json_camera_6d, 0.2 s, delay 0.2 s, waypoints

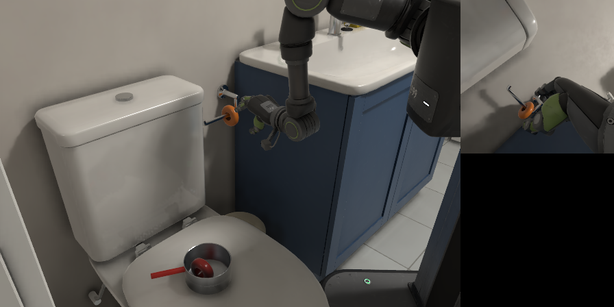R 47 -100 1080, -33 31 89, -48 -87 12, 57, tips 17 13 113, 26 86 113, 7 87 114, -12 46 63, -26 44 58. Camera 674, -1 -86 -50
{"arm": {"position": [0.047, -0.100, 1.080], "rotation": [-0.810, 0.393, -0.435, -0.484, -0.867, 0.118], "gripper": 0.057, "thumb": [0.017, 0.013, 0.113], "index": [0.026, 0.086, 0.113], "middle": [0.007, 0.087, 0.114], "ring": [-0.012, 0.046, 0.063], "little": [-0.026, 0.044, 0.058]}}

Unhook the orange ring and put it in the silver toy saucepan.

{"arm": {"position": [0.050, -0.115, 1.105], "rotation": [-0.819, 0.415, -0.395, -0.475, -0.877, 0.064], "gripper": 0.057, "thumb": [0.017, 0.013, 0.113], "index": [0.026, 0.086, 0.113], "middle": [0.007, 0.087, 0.114], "ring": [-0.012, 0.046, 0.063], "little": [-0.026, 0.044, 0.058]}}
